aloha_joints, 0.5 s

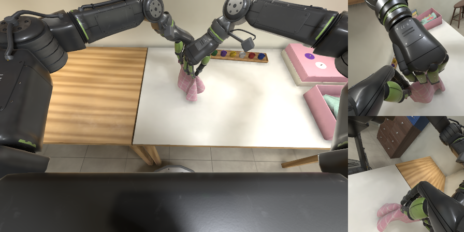R joints 94 35 -97 87 125 -66 -69, 477 -79 176, 8 0 -100, -36 93 -3, 0, tips 14 37 125, 21 52 126, 3 52 126, -13 47 122, -27 49 109. L joints 91 17 -94 70 108 -52 -19, 556 -42 171, -7 -4 -100, -38 93 -1, 0, tips 14 -39 125, 20 -51 126, 4 -48 126, -12 -47 122, -28 -49 109. Torso joints 399. Base. Head 0 62. Camera 89 -1 569, 47 0 -88, 0 -100 0
[1.586, 0.290, -1.640, 1.222, 1.881, -0.905, -0.331, 0.00, 0.014, -0.039, 0.125, 0.020, -0.051, 0.126, 0.004, -0.048, 0.126, -0.012, -0.047, 0.122, -0.028, -0.049, 0.109, 1.647, 0.614, -1.690, 1.513, 2.176, -1.157, -1.206, 0.00, 0.014, 0.037, 0.125, 0.021, 0.052, 0.126, 0.003, 0.052, 0.126, -0.013, 0.047, 0.122, -0.027, 0.049, 0.109, 0.399, 0.000, 0.000, 0.000, -0.002, 1.080]

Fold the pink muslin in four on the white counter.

[1.546, 0.423, -1.674, 1.396, 1.785, -0.785, -0.254, 0.00, 0.016, -0.060, 0.117, 0.019, -0.038, 0.121, 0.005, -0.042, 0.123, -0.012, -0.047, 0.122, -0.028, -0.050, 0.109, 1.610, 0.564, -1.711, 1.561, 2.096, -1.078, -1.174, 0.00, 0.016, 0.056, 0.118, 0.020, 0.042, 0.122, 0.004, 0.045, 0.123, -0.013, 0.047, 0.122, -0.027, 0.049, 0.109, 0.399, 0.000, 0.000, 0.000, -0.002, 1.080]
